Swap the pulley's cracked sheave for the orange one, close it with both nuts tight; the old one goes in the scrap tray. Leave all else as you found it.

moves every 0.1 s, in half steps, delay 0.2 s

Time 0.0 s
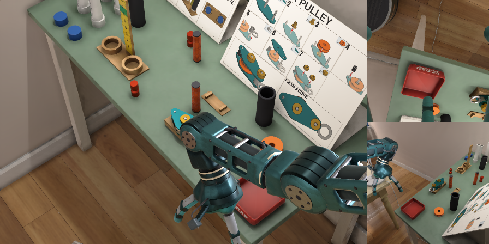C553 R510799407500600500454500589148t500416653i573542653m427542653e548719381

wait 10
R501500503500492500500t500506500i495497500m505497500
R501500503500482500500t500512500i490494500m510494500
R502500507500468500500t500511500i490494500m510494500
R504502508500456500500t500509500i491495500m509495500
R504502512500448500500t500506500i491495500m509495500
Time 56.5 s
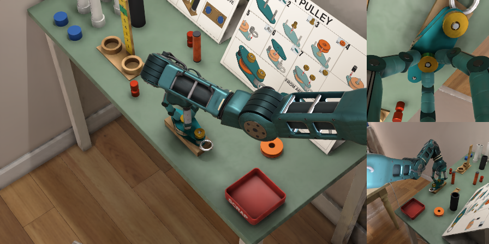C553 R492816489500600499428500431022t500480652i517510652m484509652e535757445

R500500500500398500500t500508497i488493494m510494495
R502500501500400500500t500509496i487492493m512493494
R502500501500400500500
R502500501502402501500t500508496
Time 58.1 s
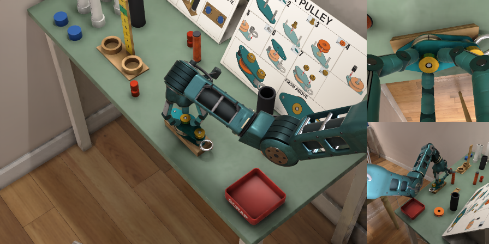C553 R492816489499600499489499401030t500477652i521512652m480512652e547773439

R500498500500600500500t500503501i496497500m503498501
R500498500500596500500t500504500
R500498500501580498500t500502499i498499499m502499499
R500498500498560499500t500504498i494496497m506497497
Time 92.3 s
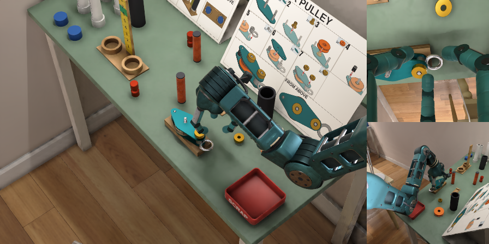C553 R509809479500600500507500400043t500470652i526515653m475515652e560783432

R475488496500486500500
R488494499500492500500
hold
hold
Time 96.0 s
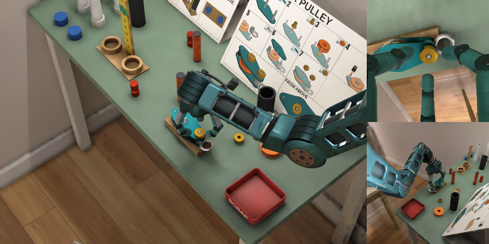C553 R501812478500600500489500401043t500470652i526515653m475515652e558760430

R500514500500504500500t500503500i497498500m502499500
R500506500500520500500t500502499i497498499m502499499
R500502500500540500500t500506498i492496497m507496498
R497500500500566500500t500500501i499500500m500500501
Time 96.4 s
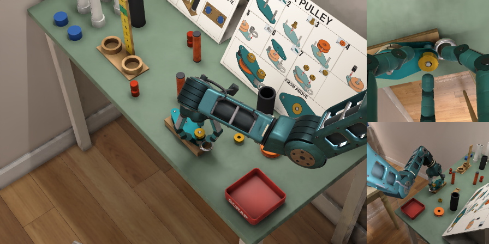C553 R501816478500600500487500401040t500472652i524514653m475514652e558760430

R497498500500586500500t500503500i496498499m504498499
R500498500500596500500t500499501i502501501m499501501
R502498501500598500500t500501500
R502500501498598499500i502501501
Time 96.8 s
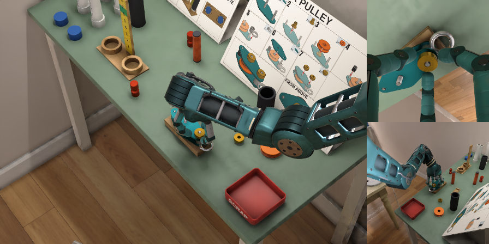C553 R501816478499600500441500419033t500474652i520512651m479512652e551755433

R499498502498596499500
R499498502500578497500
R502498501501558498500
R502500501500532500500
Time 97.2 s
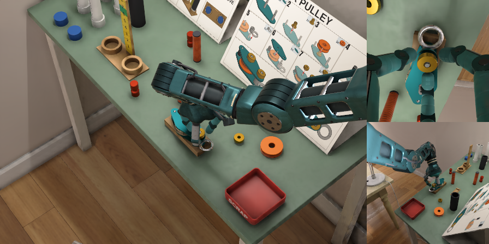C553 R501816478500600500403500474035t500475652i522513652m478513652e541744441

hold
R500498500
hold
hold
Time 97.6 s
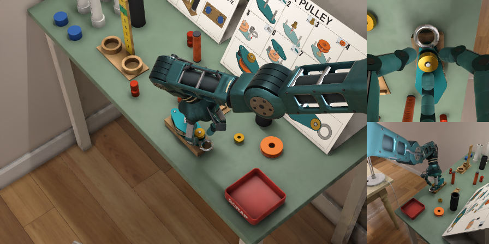C553 R501816478500600500400500494035t500475652i522513652m478513652e537737445

Rt500502500i498499500m502499500
Rt500505500i496498500m504498500
hold
Rt500505500i496498500m504498500
Rt500501499i497499499m502499499
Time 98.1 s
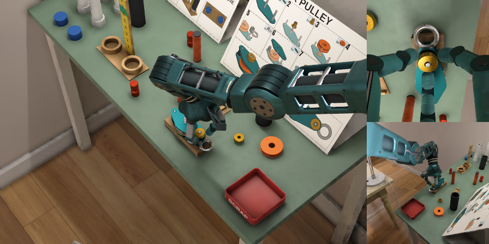C553 R501816478500600500400500494029t500478652i520512652m480512652e538738445

Rt500505498i493496497m506496497
Rt500509496i489494494m511494494
Rm510494495
hold
R499500502
Rt500506498i493496497m507496497
hold
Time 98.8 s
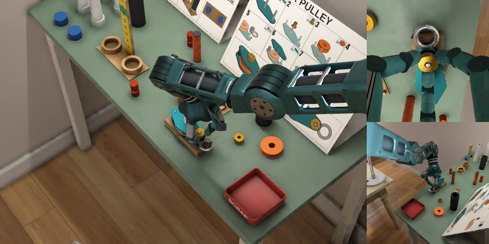C553 R501816478500600500400500493022t500481652i517510651m484509651e538738445

hold
Rt500506497m506496497
R500500503500496500500
R502500501500480500500t500507497i491494496m508495497
R499500502500458500500t500508497i489493495m509494496
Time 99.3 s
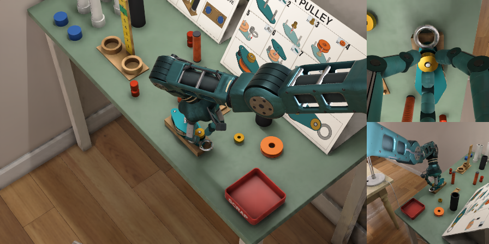C553 R501816478500600500400500493022t500481652i517510652m484509651e537737445

R499500502500430500500t500509496i488493494m510494495
R499500502500410500500m510494495
R500500500502400501500i488492494
R500500500502398501500i488492494
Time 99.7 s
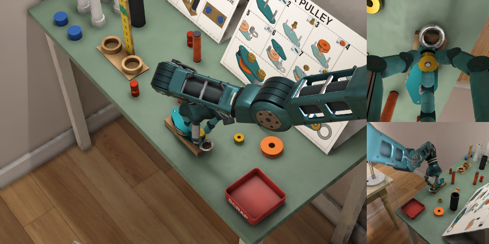C553 R501816478500600499409500458021t500481652i517510652m484509651e540743441

R500500500500396500500
R500500500500396500500
R502500501500398500500
R502500501502398501500
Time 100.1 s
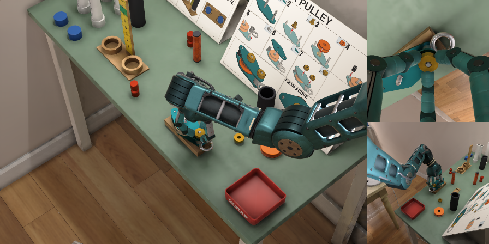C553 R501816478500600499460500408021t500481652i517510652m484509651e551756433

R502502501502398501500
R502502501500400500500
R500500503500418500500i489492494
R500500503499440502500
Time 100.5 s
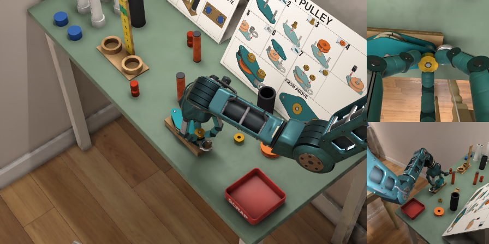C553 R501816478500600500531500405021t500481651i517510652m484509651e562763429

R500500503499468502500
R500500503499488502500
hold
hold
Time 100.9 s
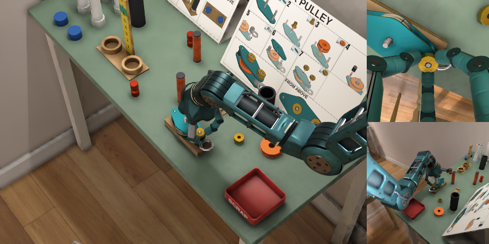C553 R501816478500600500563500422021t500482651i517510652m483510651e567765429

R500500500500500500500
hold
hold
hold
R499500502498504499500t500507497i491493495m509494495
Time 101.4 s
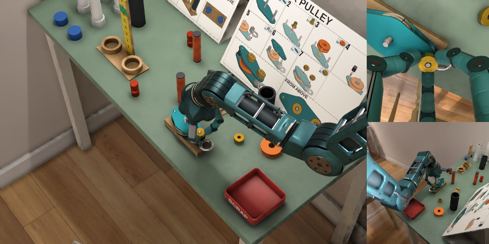C553 R501816478500600501564501423021t500481651i517510652m484510651e568765428

R499502502498508499500t500503499i496497498m504497498
R499502502498524499500t500499500i501500500m499500500
R500502500498544499500
R500502500498572499500t500498500i501501500m499501500
R500502500498592499500t500498500i502501500m499501500
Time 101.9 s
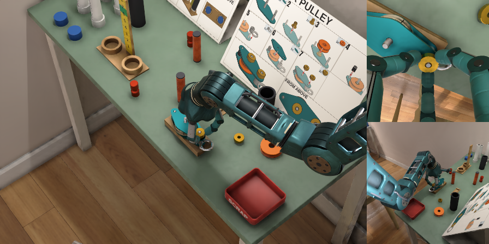C553 R501816478500600500558500419023t500481652i517510652m483510652e567765428

R500500500500602500500t500497500m498501500
R500500500501604498500t500498500
R500500500501604498500t500498500i502501500
R498500499500604500500m499501500
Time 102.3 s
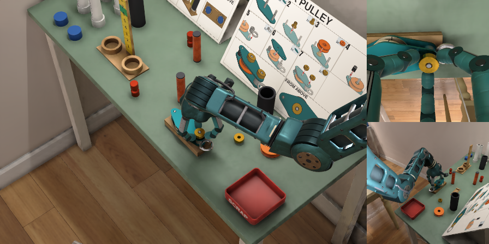C553 R501816478499600499503499400028t500478652i519511652m481511652e560762429

R498500499500602500500t500498500
R499498502498602499500t500501501i498499501m502499501
R499498502498604499500t500503501i496498501m503498501
R500498503498600499500i496498500m504498500
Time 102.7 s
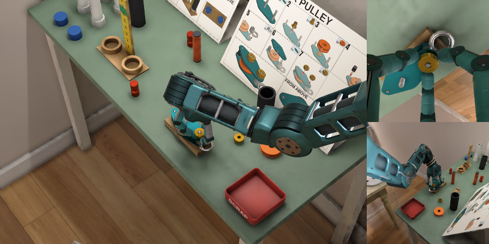C553 R501816478499600500436500423032t500476652i521512652m479512652e549753434

R502498501500582497500t500501500i498499499m502499499
R502498501500560500500t500505498i494496497m506496497
R500498500500532500500t500508496i489493494m510494495
R502500501500506500500t500509496i488493494m511494495
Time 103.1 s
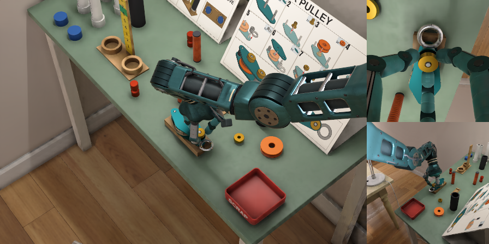C553 R501816478500600500402500481026t500478653i518511653m482510652e539740443

R500500500500478500500t500506497i491495495m508495496
R500500500500456500500i491495496
R500500500500430500500
R500498500500410500500
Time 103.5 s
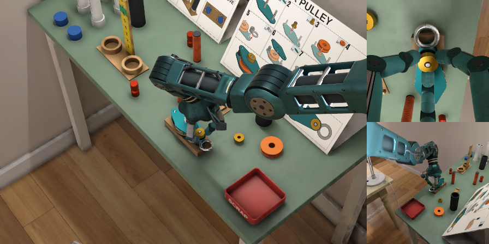C553 R501816478500600500401500489022t500480652i517510652m484509651e538739444

R500498500500400500500
R500500500500398500500t500507497i489494495m509495496
R502500501502396501500t500508497i488493494m510495495
R502500501502398501500t500509496i487492493m511494494
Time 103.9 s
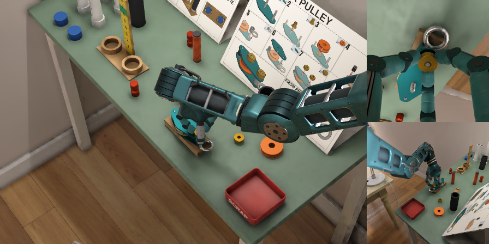C553 R501816478500600499423500436022t500480651i517510652m485509651e545750437

R502500501502398501500
R502500501500398500500t500508497
R502500501500398500500
R502500501500402500500
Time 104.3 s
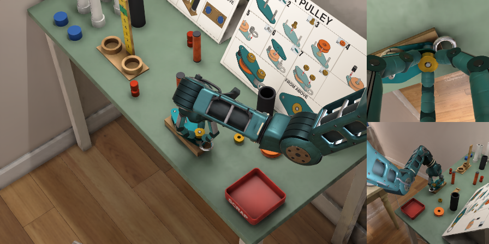C553 R501816478500600500485500401021t500481651i517510652m485509651e557760430

R500500503500418503500
R500500503500440503500t500506497i490494495m509495495
R500500503499468502500t500502499i497498499m503498499
R500500503500494500500t500499500i501500500m499500500
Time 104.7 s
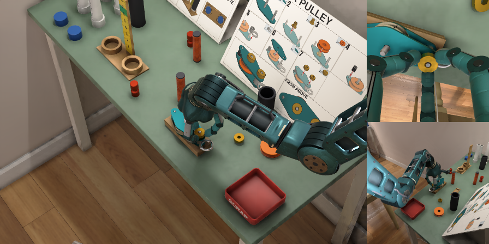C553 R501816478501600500550500413021t500481652i517510652m484509651e566765428

R499500502498522499500t500499500i501501500
R500500500497544500500t500498500i502501500m499500500
R500502500497570500500t500497500i502501500m499500499
R500502500500590500500i502501500
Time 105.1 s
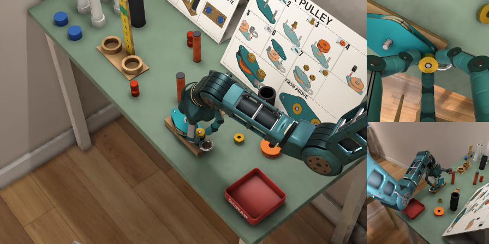C553 R501816478500600501557501418025t500480652i518510652m482511652e567765428

R498500499500600500500m500500499
R498500499500602500500
R499500502500604500500
R499500502500602497500t500499500i501501500m499501501
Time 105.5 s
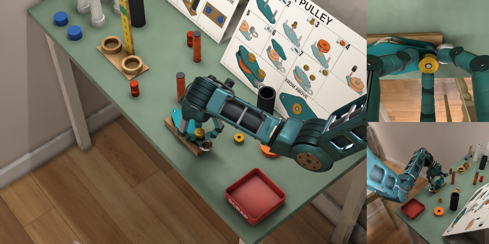C553 R501816478500600500503500400029t500477652i520511652m481511651e560762429

R500498500500602497500m498501501
R498498499500602500500t500501501i498499500m500500501
R500500500500602500500t500503501i496498501m503498501
R499498502498598499500t500504500i496498500
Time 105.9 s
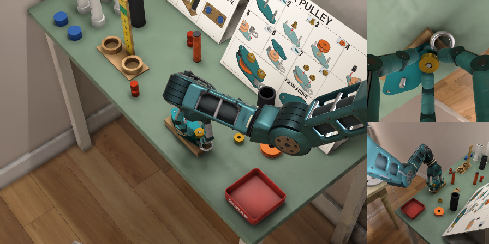C553 R501816478500600500435500424031t500476652i521512652m480511652e548753434

R500498503498582499500t500501499i499499499m502499499
R502498501500560500500t500505498i494496497m506496497
R500500500500532500500t500509496i489493494m511494494
R500498500500506500500t500509497i488493495
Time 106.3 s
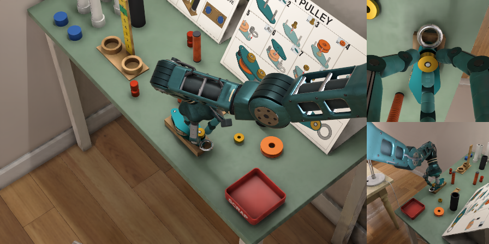C553 R501816478500600500402500481025t500479652i518511653m483510653e539740443

R500498500500478500500t500506498i491495496m508495496
R500498500500456500500
R500500500500430500500t500507497
R500500500500410500500i491495495
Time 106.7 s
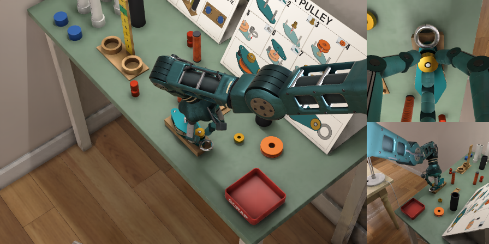C553 R501816478500600500401500489022t500481652i517510652m484509651e538739444

R500500500500400500500i490494495m508495496
R500498500500398500500t500508496i489494494m510494495
R500498500502398501500t500509496i487493494m511494494
R500500500502398501500m512493494
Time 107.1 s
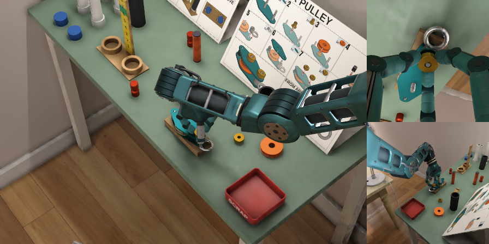C553 R501816478500600499423500436022t500481652i517510652m484509651e545750437

R502500501500398500500t500509496
R502500501500398500500
R502500501502398501500
R502500501500400503500
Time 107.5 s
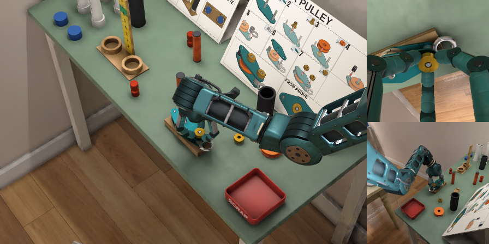C553 R501816478500600499485500401021t500481651i517510652m484509651e557760430

R502498501499418502500
R500500503500440500500
R500500503500468500500
R500500503499488502500
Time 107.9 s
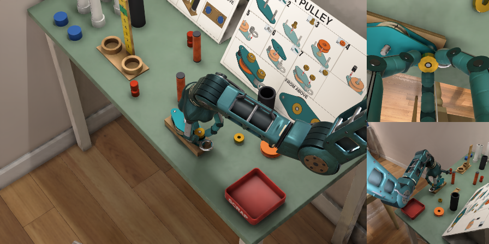C553 R501816478500600500550500413021t500481651i517510652m484509651e566765428

hold
hold
R500500500500500500500
hold
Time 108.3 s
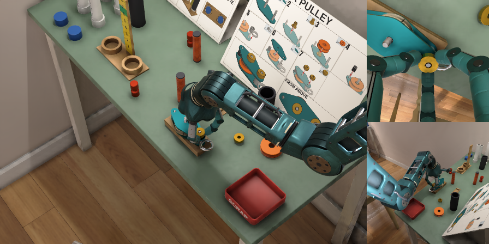C553 R501816478500600500563500422021t500481651i517510652m484509652e567765429

hold
hold
R500500503498504499500t500507497i489494494m510495495
R500500503498510499500t500503499i495498498m504498498
R499500502498524499500t500499500i501500500m499500500
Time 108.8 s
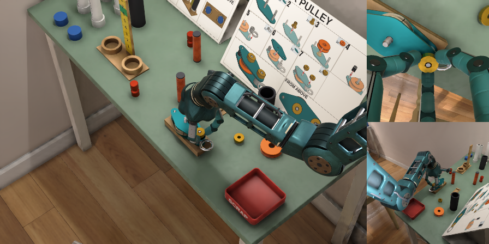C553 R501816478500600501563501422021t500481651i517510652m484509652e568765428

R500500500498544499500t500499500
R500502500498570499500t500498500i501501500m499501500
R500502500500592500500t500498500i502501500m499501500
R500500500500602500500t500497500i502501500
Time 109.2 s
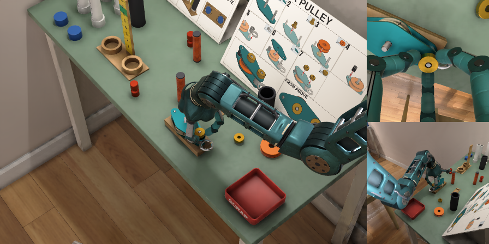C553 R501816478500600500550500413025t500480652i518511652m482510652e566765428

R500500500500602500500t500499500m499501500
R500500500500602497500t500499500i501501500m498501500
R500500500500602497500t500499500i501501500
R497498500500602500500t500498500m498501500
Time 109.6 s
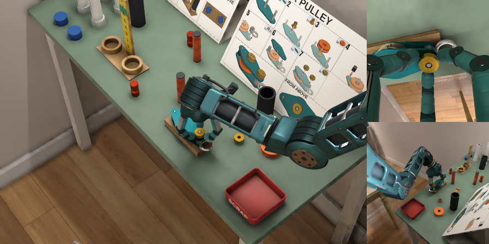C553 R501816478499600500484500401029t500477652i520512652m481511652e557760430

R499500502500602500500t500501501i498499500m502499500
R500498500498602499500t500503501i496498500m504498500
R500498500498598499500
R502498501500582500500t500502499i498499499m502499499
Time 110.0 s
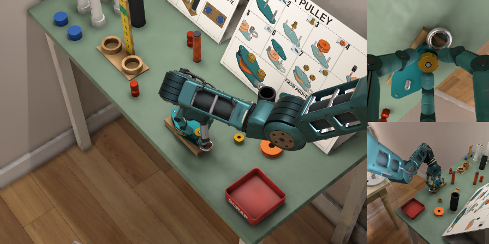C553 R501816478499600500422500437031t500476652i521512652m479512652e546750436

R502498501500560500500t500505497i494496497m506497497
R500498500500532500500t500509496i489493494m510494495
R499498502500506500500t500506498i491495496m508495496
R499500502500478500500
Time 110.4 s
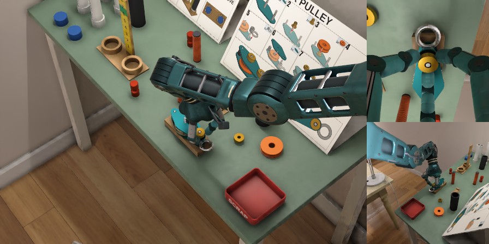C553 R501816478500600500401500490024t500480652i518510652m483510652e539739444

R499498502500456500500
R500498500500430500500t500506498
R500500500500410500500i491495496
R500500500500400500500
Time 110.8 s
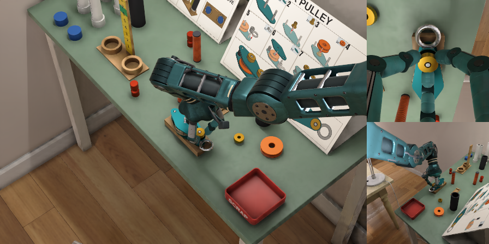C553 R501816478500600500402500480022t500480652i517510652m484509651e539741443

R500500500500398500500t500507497i489494495m509495496
R500500500502398501500t500508496i488493494m511494495
R500500500502398501500t500509496i487493494
R500500500500398500500
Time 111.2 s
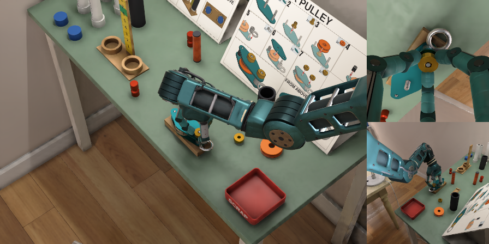C553 R501816478500600499436500423022t500481652i517510652m484509651e548753435

R502500501500398500500
R502500501502398501500m511494494
R502500501502402501500
R500500503500418500500
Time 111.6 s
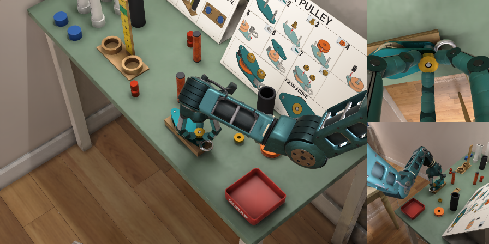C553 R501816478501600499503499400021t500481651i517510652m484509651e559761430

R500500503499440502500t500506497i491495495m509495496
R500500503499468502500t500502499i497498499m503498499
R500500503500494500500t500499500i501500500m499500500
R499500502500522500500t500498500i501501500
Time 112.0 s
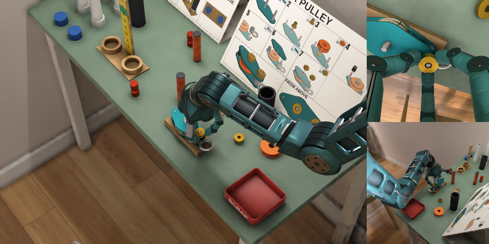C553 R501816478500600500558500418021t500481651i517510652m484509651e567765429

R500500500500544500500t500498500i502501500m499501500
R500500500498570499500t500497500i502501500
R500500500498590499500m499501499
R500500500500602500500
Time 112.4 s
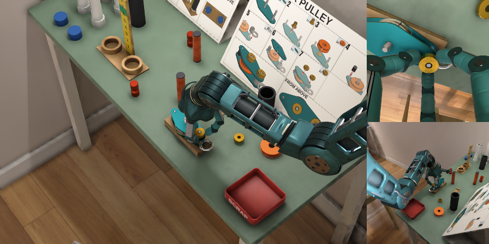C553 R501816478500600500549500413026t500479651i519511652m481511652e566765428

R500502500501604498500t500499500i501501500m498501500
R500500500501602498500t500498501i502501500
R498498499500602500500m498501501
R498500499500602500500
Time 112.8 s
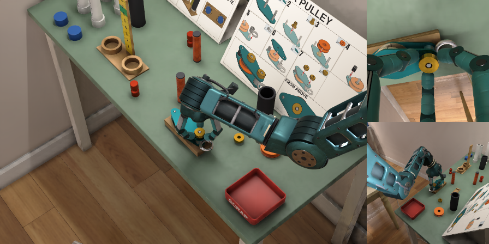C553 R501816478500600500484500401029t500477652i520512652m480511651e557760430

R499500502498602499500t500502500i498499500m501499500
R499500502498602499500t500505500i496498500m503498500
R499498502500598500500
R502498501500582500500i496498500m503498500
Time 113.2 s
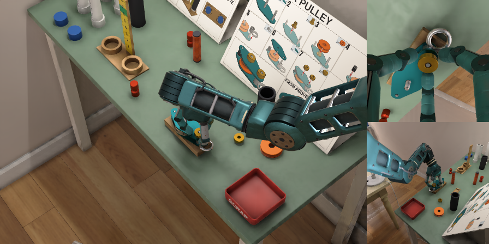C553 R501816478500600500422500437032t500476652i521512652m479512652e546750436

R503498500498560499500t500502499i497498499m502499499
R500498500498532499500t500506497i492495496m506496497
R499498502500506500500t500508496i489494494m510494495
R499498502500478500500t500506497i492495495m507496496
